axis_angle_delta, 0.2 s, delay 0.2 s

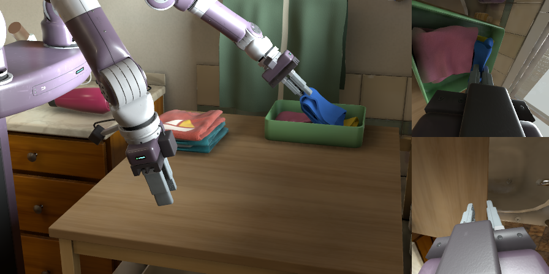R 503 -300 921, 21 24 -95, 17 -96 -20, 30. L 662 401 921, 74 0 -67, 67 1 74, 9. Base. Camera 850 -1221 1383, -26 90 -34, 96 28 -1

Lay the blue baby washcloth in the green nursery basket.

right position: 0.0 0.0 0.0; rotation: 0.99 -0.09 -0.06 0.1
left position: -1.5 0.0 -0.4; rotation: -0.13 -0.99 0.00 1.0; gripper: 0.6
base: 0.0 0.0 0.0
